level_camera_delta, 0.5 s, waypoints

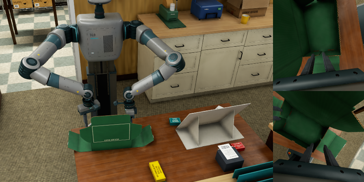R -263 1209 1338, 0 100 -1, -86 0 -50, 45. L -15 1259 1344, 4 97 -24, -13 25 96, 34. Base. Camera 1339, 1 58 82, 100 -2 0

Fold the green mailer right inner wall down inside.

R390504478497414494475 L501509504502500500502 B500500500
